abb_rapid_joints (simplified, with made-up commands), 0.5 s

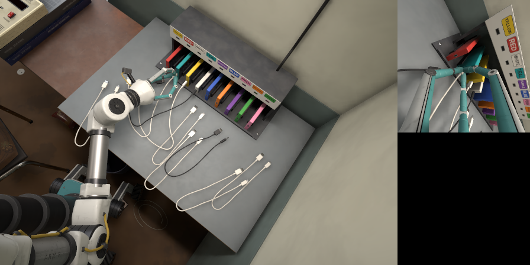R joints -4 12 -20 99 -42 -49 119, 616 -281 52, 84 -32 -45, -7 -87 48, 1, tips 0 -7 198, 4 1 198, -9 4 198. Torso joints 465. Base. Camera 180 -464 841, 32 3 -95, 33 -94 8
MoveAbsJ [-3.7,12.1,-19.7,99.2,-42.0,-49.0,119.2], v10, fine, tool0;
g_MoveTo 1.4;
Set_thumb [0.0,-7.3,198.5];
Set_index [4.1,1.1,197.9];
Set_middle [-8.9,3.8,198.1];
Set_torso [464.6];
Set_base [0.0,0.0,0.0];

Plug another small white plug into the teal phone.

MoveAbsJ [-4.4,12.0,-19.7,99.8,-42.7,-49.0,119.3], v10, fine, tool0;
g_MoveTo 0.3;
Set_thumb [-1.0,1.6,195.5];
Set_index [4.4,0.2,198.1];
Set_middle [0.3,-5.0,194.1];
Set_base [0.0,0.1,0.0];
